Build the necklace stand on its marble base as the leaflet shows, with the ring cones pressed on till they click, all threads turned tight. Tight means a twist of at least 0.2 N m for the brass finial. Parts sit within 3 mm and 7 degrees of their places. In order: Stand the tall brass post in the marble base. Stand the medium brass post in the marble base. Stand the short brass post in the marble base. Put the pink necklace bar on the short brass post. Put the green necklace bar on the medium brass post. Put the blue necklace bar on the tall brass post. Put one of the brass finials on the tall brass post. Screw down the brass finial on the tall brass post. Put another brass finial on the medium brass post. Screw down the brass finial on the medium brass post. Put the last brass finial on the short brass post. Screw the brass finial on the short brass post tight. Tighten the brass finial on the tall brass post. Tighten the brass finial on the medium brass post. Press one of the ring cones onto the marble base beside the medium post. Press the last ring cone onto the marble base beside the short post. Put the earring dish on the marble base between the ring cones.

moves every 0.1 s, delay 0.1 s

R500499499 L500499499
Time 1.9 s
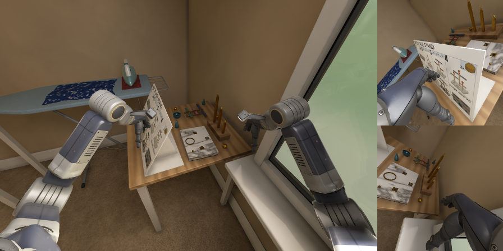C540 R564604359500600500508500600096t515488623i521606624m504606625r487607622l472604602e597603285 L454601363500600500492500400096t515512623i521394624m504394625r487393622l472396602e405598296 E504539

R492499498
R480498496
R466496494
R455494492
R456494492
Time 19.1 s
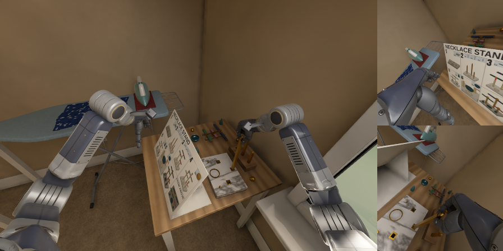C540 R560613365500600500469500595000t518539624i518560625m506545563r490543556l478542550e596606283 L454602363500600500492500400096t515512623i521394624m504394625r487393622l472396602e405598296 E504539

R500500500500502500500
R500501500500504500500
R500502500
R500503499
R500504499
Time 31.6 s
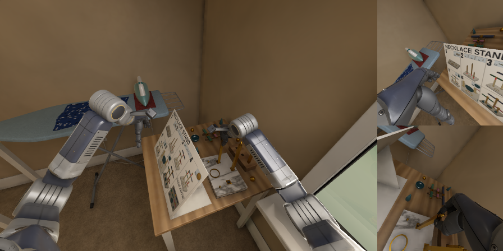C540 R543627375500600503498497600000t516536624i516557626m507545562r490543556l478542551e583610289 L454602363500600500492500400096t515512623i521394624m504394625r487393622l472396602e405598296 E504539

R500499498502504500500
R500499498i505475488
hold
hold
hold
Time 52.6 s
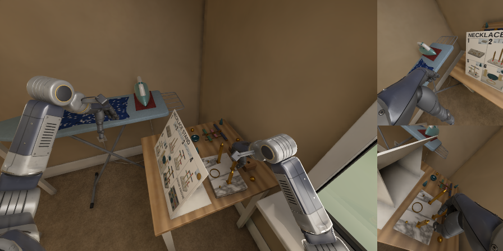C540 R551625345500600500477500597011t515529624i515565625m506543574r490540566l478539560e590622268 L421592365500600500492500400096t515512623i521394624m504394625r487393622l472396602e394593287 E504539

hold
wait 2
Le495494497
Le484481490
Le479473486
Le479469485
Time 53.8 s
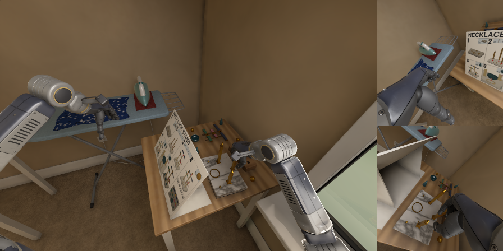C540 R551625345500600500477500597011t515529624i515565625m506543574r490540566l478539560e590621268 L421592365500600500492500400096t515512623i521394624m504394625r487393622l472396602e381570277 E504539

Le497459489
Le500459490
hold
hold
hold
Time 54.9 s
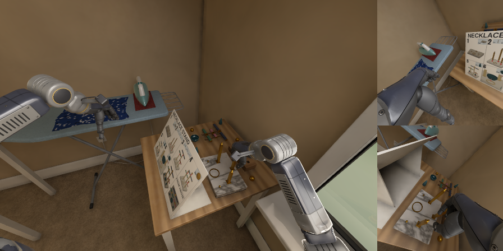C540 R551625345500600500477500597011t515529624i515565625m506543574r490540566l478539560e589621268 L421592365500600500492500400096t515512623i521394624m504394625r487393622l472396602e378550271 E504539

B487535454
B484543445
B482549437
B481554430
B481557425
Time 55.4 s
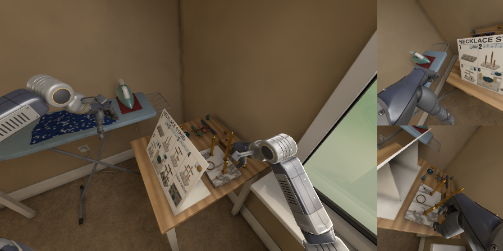C540 R551625345500600500477500597011t515529624i515565625m506543574r490540566l478539560e589622268 L421591365500600500492500400096t515512623i521394624m504394625r487393622l472396602e379550271 E504539

B481558424
B481557425
B481555428
B482552432
B484547439
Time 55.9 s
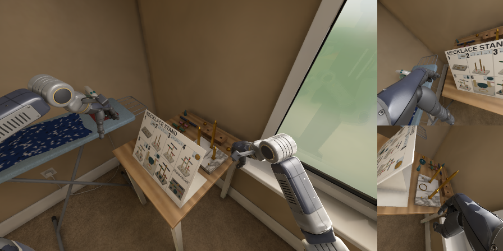C540 R551625346500600500477500597011t515529624i515565625m506543574r490540566l478539560e588622265 L421592365500600500492500400096t515512623i521394624m504394625r487393622l472396602e378550274 E504539

B486539448
B488531459
B491522471
B495512483
B499505492
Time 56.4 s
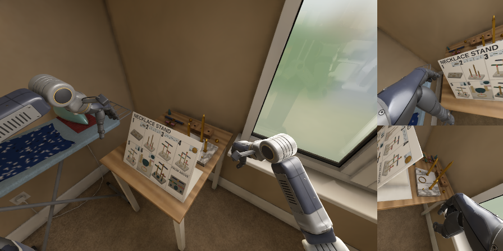C540 R552625346500600500477500597011t515529624i515565625m506543574r490540566l478539560e591622268 L422592365500600500492500400096t515512623i521394624m504394625r487393622l472396602e380550272 E504539

B501508491
B501518482
B502530470
B503540459
R495498499 B504548450
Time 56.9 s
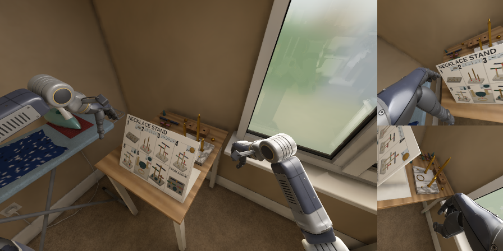C540 R550625345499600500477500597011t515529624i515565625m506543574r490540566l478539560e588622268 L421591365499600500492500400096t515512623i521394624m504394625r487393622l472396602e377550271 E504539

B504554444
B505558439
B506560436
B507561435
B506560437
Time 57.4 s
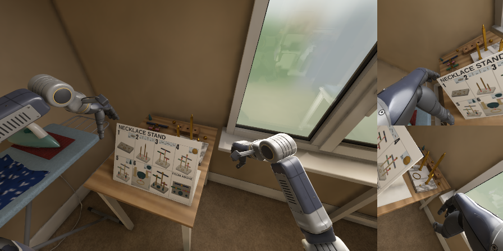C540 R551625346500600500477500597011t515529624i515565625m506543574r490540566l478539560e590621268 L421592365500600500492500400096t515512623i521394624m504394625r487393622l472396602e379550272 E504539

B505556441
B505550447
B504543454
B503535463
B502525473
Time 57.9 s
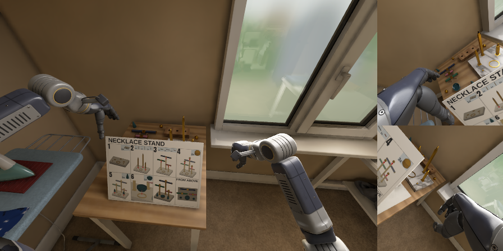C540 R552625346500600500477500597011t515529624i515565625m506543574r490540566l478539560e591621268 L422592365500600500492500400096t515512623i521394624m504394625r487393622l472396602e380550272 E504539

B501514485
B500506493
B501508489
B503518475
B506530460
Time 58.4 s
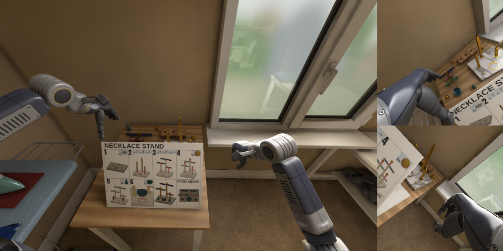C540 R552625345500600500477500597011t515529624i515565625m506543574r490540566l478539560e590622267 L422592365500600500492500400096t515512623i521394624m504394625r487393622l472396602e379550272 E504539

B509539448
B511546439
B512551432
B512553428
B513552427
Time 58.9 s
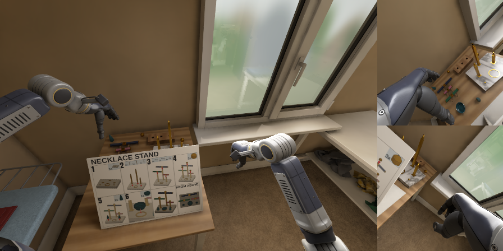C540 R551625346500600500477500597011t515529624i515565625m506543574r490540566l478539560e590621268 L421592365500600500492500400096t515512623i521394624m504394625r487393622l472396602e380550272 E504539

B512550431
B511546437
B509539446
B507530458
B504520471
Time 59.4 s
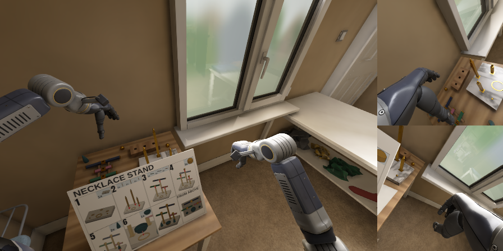C540 R552625345500600500477500597011t515529624i515565625m506543574r490540566l478539560e591621268 L422592365500600500492500400096t515512623i521394624m504394625r487393622l472396602e380550271 E504539

B502510486
hold
hold
hold
hold
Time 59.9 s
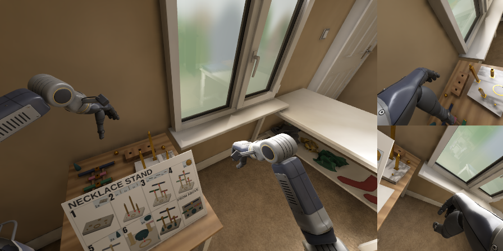C540 R551625345500600500477500597011t515529624i515565625m506543574r490540566l478539560e590622268 L421591365500600500492500400096t515512623i521394624m504394625r487393622l472396602e379550271 E504539

hold
hold
hold
hold
hold
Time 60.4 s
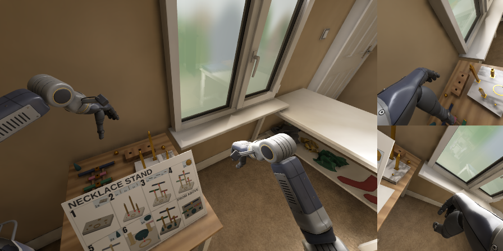C540 R551625345500600500477500597011t515529624i515565625m506543574r490540566l478539560e590621268 L421592365500600500492500400096t515512623i521394624m504394625r487393622l472396602e379550271 E504539

Le502490500
hold
Le501493499
hold
hold
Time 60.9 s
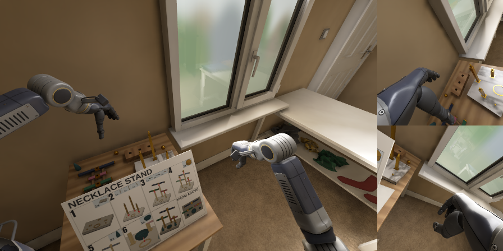C540 R551625345500600500477500597011t515529624i515565625m506543574r490540566l478539560e590621268 L421592365500600500492500400096t515512623i521394624m504394625r487393622l472396602e380547271 E504539

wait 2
Li501500500r500511501l500502501
Li502500500m501500500r500542494l502524507
Li502500500m502500500r502563467l506554496
Lr503549448l507560468
Ll504536455
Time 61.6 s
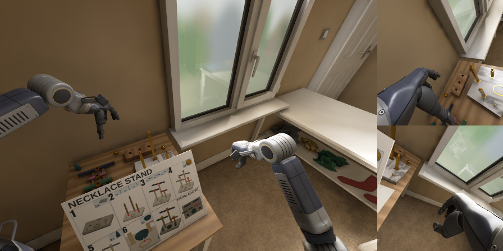C540 R551625345500600500477500597011t515529624i515565625m506543574r490540566l478539560e590621268 L421592365500600500492500400096t515512623i523395624m505394625r489452600l476440605e380547271 E504539

Ll501509466
Ll500499488
Lt500499500i500502501m500501500r500499495l501499494
L496506498500498500500t500491501i500512501m500509500
L490517496500495500500t500489501i500514501m500512500
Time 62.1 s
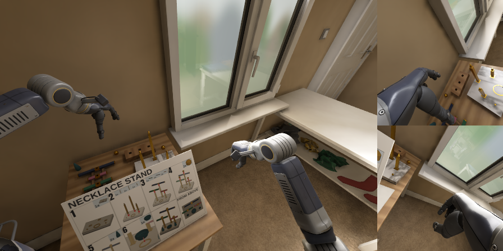C540 R551625345500600500477500597011t515529624i515565625m506543574r490540566l478539560e590621268 L421592365500600500492500400096t515511623i523396625m506395625r490460568l479461561e380547271 E504539

L484528494500493500500t500486501i501511500m500512500
L479537493500491500500t500488500i501510500m500512500e495514491
L476541492500489500500t500488500i500511500m500512500e495513489
L475542492501488500500t500487500i500511500m500512500
L475542492501489500500t500488500i500511500m500512500
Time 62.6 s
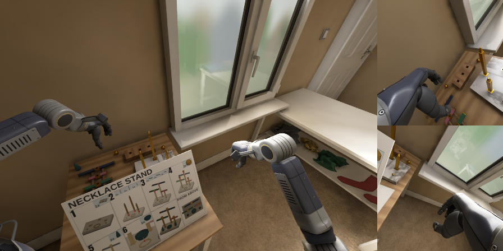C540 R551625345500600500477500597011t515529624i515565625m506543574r490540566l478539560e590621268 L410610362500600500509500400059t515491624i524418626m506416625r490460566l479461560e377553266 E504539

L476542492500489500500t500490500i500512500m500512500
L476543492500489501500t500491500i500508500m500512500e498519496
L475543493500489501500t500492500i500507500m500505500
L475542493500489500500t500497500m500504500
L475542492500488500500i500502500m500501500
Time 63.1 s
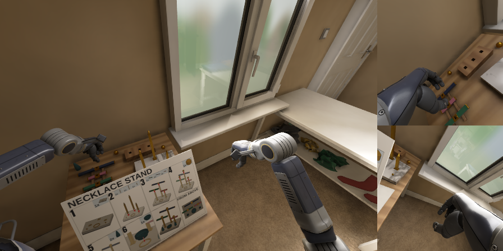C540 R551624345500600500477500597011t515529624i515565625m506543574r490540566l478539560e590621268 L396633359500600500529500404029t515475625i524432626m506431625r490460566l479461560e376564261 E504539

L475541492500488501500t500494499i499504499m500505499r500500499l500500499e503526497
L476540492500489501500t500499500i500500499m501501500r499500500l499500500e504524498
L483535494501492500500t500499500i500499500l500500501e504521499
L490527496501495500500r500500501l500500501
L496515498m500499500
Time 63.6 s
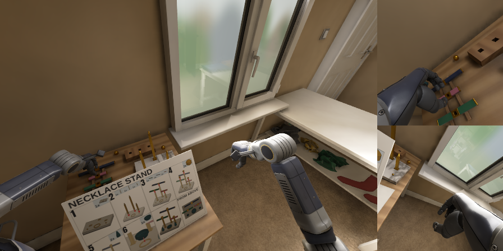C540 R551625345500600500477500597011t515529624i515565625m506543574r490540566l478539560e590621268 L385654356500600500546500411024t515473624i524434625m507434625r490460566l478461560e377578259 E504539

L499506499
hold
L501499499
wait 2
L501506499
L501514499
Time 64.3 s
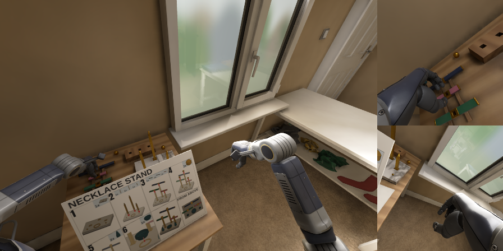C540 R551625346500600500477500597011t515529624i515565625m506543574r490540566l478539560e590621268 L384658355500600500547500412025t515473624i524433626m507433625r490460567l478461560e378581259 E504539

L501517499
L501515500
L500509499
hold
hold
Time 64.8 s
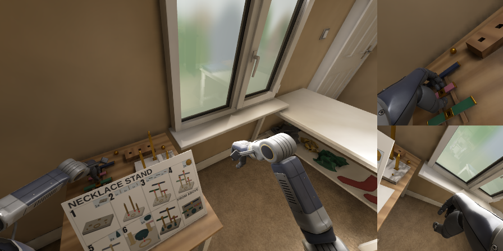C540 R551625345500600500477500597011t515529624i515565625m506543574r490540566l478539560e590621268 L384666355500600500547500412025t515473624i524433626m507433625r490460567l478461560e380586260 E504539

Lt500496500i500505500m500504500
Lt500495500m500505500
Lt500495500i500506500m500505500
Lt500496500i500506500m500505500
Lt500496500i500506500m500505500
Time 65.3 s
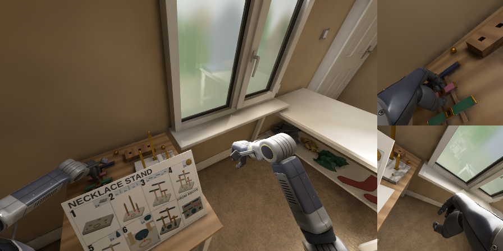C540 R551625345500600500477500597011t515529624i515565625m506543574r490540566l478539560e590621268 L384666355500600500547500412016t515469624i524438626m507438625r490460567l478461560e380586259 E504539

Lt500499500i500502500m500501500
Lt501492497i499504498m499503498r500500499l500500499
Lt501484495i498507497m499506497r500500497l501500497
Lt502479493i498510496m499509496
Lr500500497l501499497
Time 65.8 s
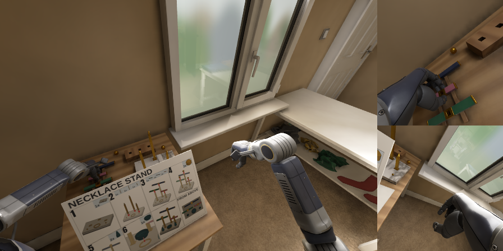C540 R551625346500600500477500597011t515529624i515565625m506543574r490540566l478539560e590621268 L384666355500600500547500412012t515467624i524441626m506440625r490460565l479461559e379586259 E504539

Li498511496m500510496r500500497l501500497
Lr500500497l500500498
Lm500509496r500500497l500500498
L501497500
L501488500r500499497l500499498e497489502
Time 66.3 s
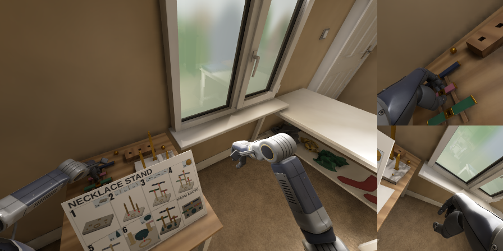C540 R551625345500600500477500597011t515529624i515565625m506543574r490540566l478539560e590621268 L384666355500600500547500412011t515467624i523441626m507441625r490460560l479460555e380586259 E504539

L503476500
L510464501
L518457502500501500500r500499498l500499498
L526456505e497478510
L533459507499501500500e499479516
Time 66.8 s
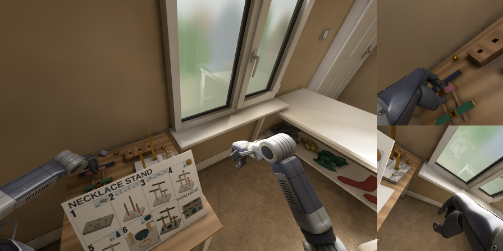C540 R551625345500600500477500597011t515529624i515565625m506543574r490540566l478539560e590621268 L387655356500600501547500412011t515467624i523441626m507441625r490459558l479459553e377579259 E504539

L537462507499501500500r499498499e501481519
L538463507500501500500e502483519
L538462507500501500500e504483522
L537462507500501500500e506483524
L538462508500501500500e507481525
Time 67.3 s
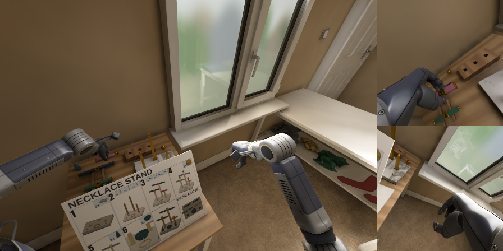C540 R551625345500600500477500597011t515529624i515565625m506543574r490540566l478539560e590621268 L407631360500600500546500411011t515467624i523441626m507441625r490457556l478459551e378568269 E504539

L539464508500501500500e509482528
L541468508500502500500e513484529
L544472509e517486533
L547479509500501500500e522488536
L549486510e525491537
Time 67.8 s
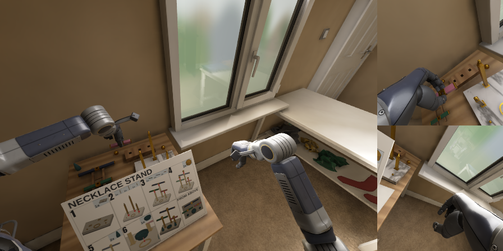C540 R551625345500600500477500597011t515529624i515565625m506543574r490540566l478539560e590622268 L428614365500600500543500410011t515467624i523441626m507441625r490457556l478459551e384559284 E504539

L551492510500501500500e528497537
L551496511e531499536
L551503510500501500500e534502534
L549508510500502500500e536503531
L544519509
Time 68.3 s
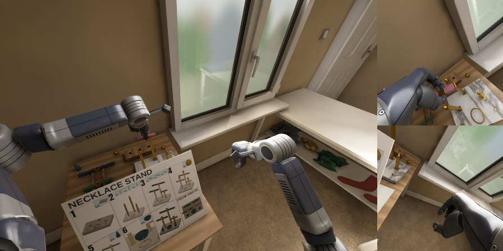C540 R551625345500600500477500597011t515529624i515565625m506543574r490540566l478539560e589622268 L456610371500600500542500409011t515467624i523441626m507441625r490457556l478459551e400557304 E504539

L537531507
L524540503
L512543501e514523507
L504536500e507517503
L501525499e504513501
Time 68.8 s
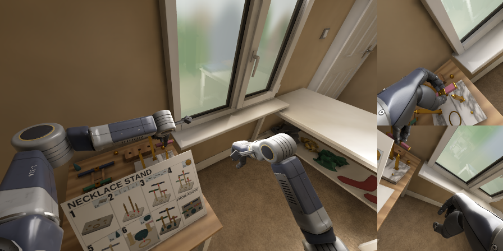C540 R551625345500600500477500597011t515529624i515565625m506543574r490540566l478539560e589622267 L472628374499600500541500409011t515467624i523441626m507441625r490457556l478459551e414566313 E504539

L500513499e501507500
L499505499
hold
hold
L500499499
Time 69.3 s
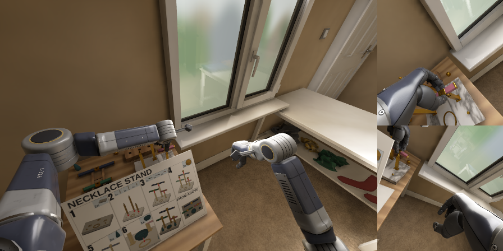C540 R551625345500600500477500597011t515529624i515565625m506543574r490540566l478539560e589621268 L473635374500600500541500409011t515467624i523441626m507441625r490457556l478459551e415569313 E504539

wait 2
L500502500500501500500
L500504501500502500500
L500505501500502500500
L499505499
L500505498
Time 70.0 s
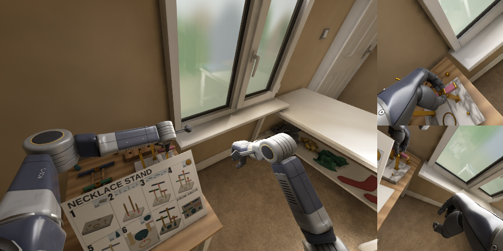C540 R551625345500600500477500597011t515529624i515565625m506543574r490540566l478539560e589621268 L473637375500600500539500408011t515467624i523441626m507441625r490457556l478459551e415570313 E504539

L500506499
L500507499
L500507499
L500507499
L500507499
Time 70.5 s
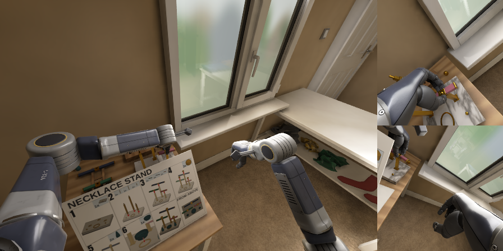C540 R551625345500600500477500597011t515529624i515565625m506543574r490540566l478539560e589621268 L473641375500600500538500408011t515467624i523441626m507441625r490457556l478459551e415572313 E504539

L500504499
hold
hold
Lt501485495i499507498m499507497
Lt500495499i500503499m500502499
Lt500501500i500499500m500499500
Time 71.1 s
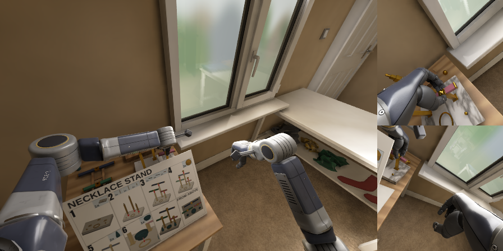C540 R551625345500600500477500597011t515529624i515565625m506543574r490540566l478539560e589621268 L473642375500600500539500408011t515467624i523441626m506440625r490457556l478459551e415574313 E504539

Lt500502500i500498500m500498500
Lt500503500i500497500m500497500
Lt500504500i500496500m500496500
Li500495500m500496500r500502504l500500503
Lr500501504l500501503
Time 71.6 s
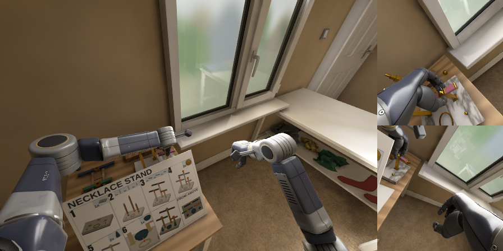C540 R551625345500600500477500597011t515529624i515565625m506543574r490540566l478539560e589621268 L473642375500600500539500408020t515472625i523437626m507436625r490457556l478459551e415574313 E504539

Lr500502507l501502506
Ll501501503
Lr500500503l500500503
Lr500500502l500500502
Lr500500502
Lr500500502
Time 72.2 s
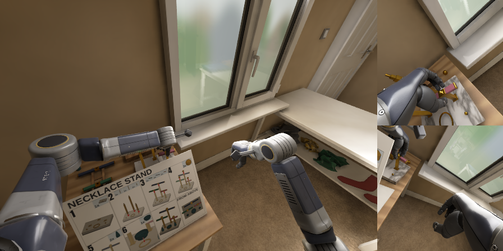C540 R551625345500600500477500597011t515529624i515565625m506543574r490540566l478539560e589621268 L473642375500600500539500408024t515473625i523434626m507434625r490460564l478460558e415574313 E504539

Ll501500501
hold
hold
Ll500501501
L499499499
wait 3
L500488499
L499476498e498486501
L496465493e492480498
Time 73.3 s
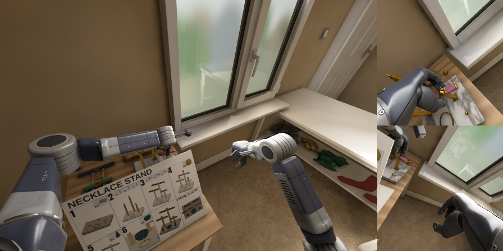C540 R551625345500600500477500597011t515529624i515565625m506543574r490540566l478539560e589621268 L473641375500600500539500408024t515473625i523434626m507434625r490460566l478461560e415573313 E504539

L492460485m500499500e486479494
L485467473499499500500e478483488
L479478462e473487483
L475485457499499499500e469490477
L472489457498498499500e469492473
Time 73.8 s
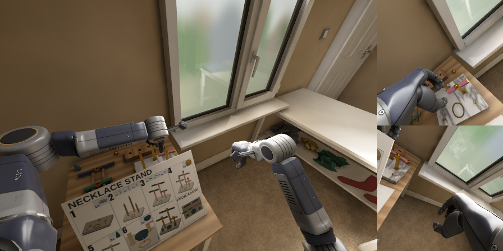C540 R551625345500600500477500597011t515529624i515565625m506543574r490540566l478539560e589621268 L466624364500600500539500408024t515473625i523434626m507433625r490460566l478461560e405563308 E504539

L466495462
L461503468498498499500
L457511477e469503460
L455517486498499500500e473505459
L455522493498499500500e479508462
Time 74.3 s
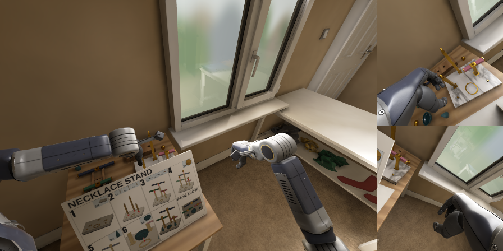C540 R551625345500600500477500597011t515529624i515565625m506543574r490540566l478539560e589621268 L450622347502600498542497409024t515473625i523434626m507433625r490460566l478461560e387562289 E504539

L455525497499498500500e483507465
L455525499499498499500e486507466
L455524499e490508469
L455524499499499500500e492508472
L456525499499498500500e494509476
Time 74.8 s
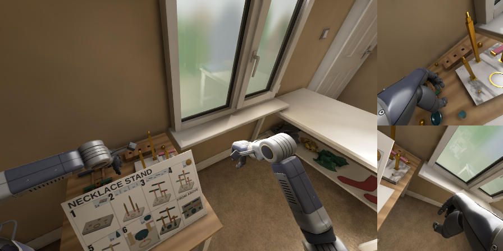C540 R551625345500600500477500597011t515529624i515565625m506543574r490540566l478539560e590621268 L423637345503600495544494411024t515473625i523434626m507433625r490460566l478461560e378566269 E504539

L456525499e496506480
L456525499500499500500e497505482
L456524498499499499500
L460522498499498499500
L472520499
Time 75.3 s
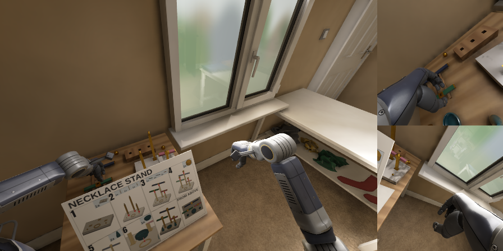C540 R551625346500600500477500597011t515529624i515565625m506543574r490540566l478539560e590622268 L398651345504600493546492412024t515473625i523434626m507433625r490460566l478461560e375570258 E504539

L485517499
L494510499
L499503499
L501500499
hold
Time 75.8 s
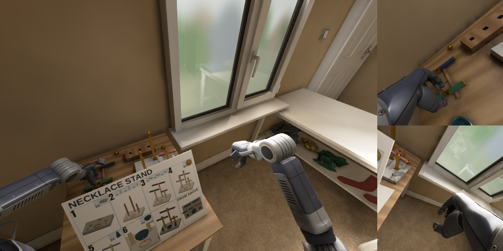C540 R551625346500600500477500597011t515529624i515565625m506543574r490540566l478539560e590622268 L390659344504600492547491412024t515473625i523434626m507433625r490460566l478461560e376574256 E504539

hold
hold
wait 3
L501506500e501502505
L501514500
L501517500
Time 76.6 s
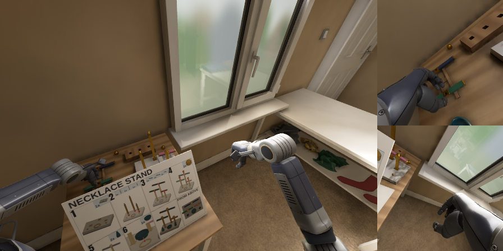C540 R551625346500600500477500597011t515529624i515565625m506543574r490540566l478539560e590622268 L390661345504600492547491412024t515473625i523434626m507433625r490460566l478461560e376574257 E504539

L501515499
L501509499
hold
hold
Lt500495500i500505500m500505500
Lt500494500i500506500
